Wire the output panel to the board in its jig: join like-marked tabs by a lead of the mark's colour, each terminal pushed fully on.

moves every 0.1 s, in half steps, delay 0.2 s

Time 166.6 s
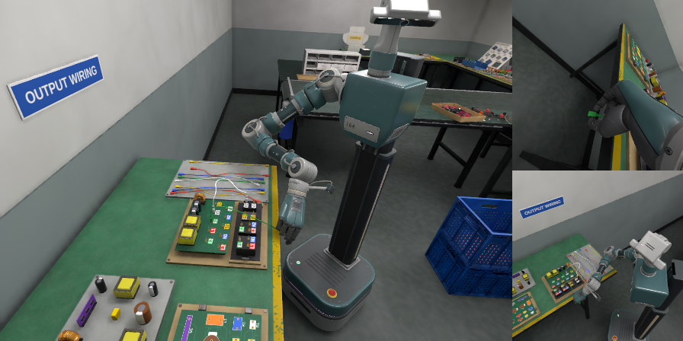C532 R533664403479598497489494401002t515534625i516560626m506543574r490540566l478539560e508621503

R502500499t501504498i501496498
Rt501508496i501492496m500500497r500500498l501501498
Rt501511496i501490496r500500497
Ri501491497m500500497l501500497
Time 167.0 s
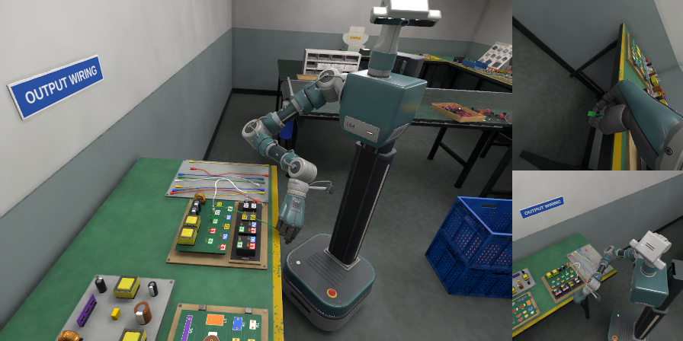C532 R533664403479598497489494401000t515536625i516558626m506543574r490540566l478539560e508621502

Rt501510497m500500497r500500497l501500497
R504492499t501511496i502489496m500500497r500500497e495494496
R515456496499502506500t501512496i502488496m500500497r500500497l500500498e491486479
R523416490499502511500m500500497r500500497l500500498e490478457
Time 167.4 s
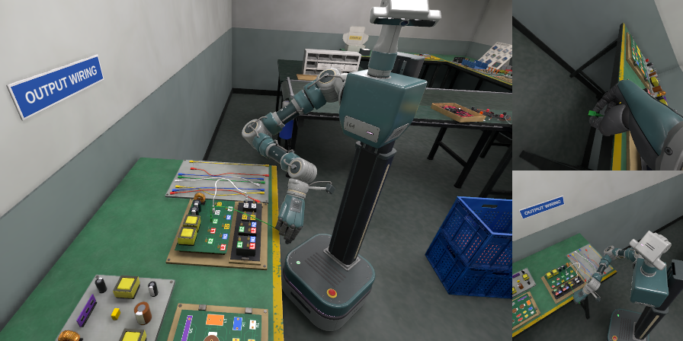C532 R533664403479598497489494401000t515537624i516557625m506544570r490540562l479539556e507620502

R509400473499502511500m500500497l500500498e487468444
R486404455500500510500i502488495m500500497r500501497l500501498
R464414444501500507500m500500497l500501498
R449424441502500506500
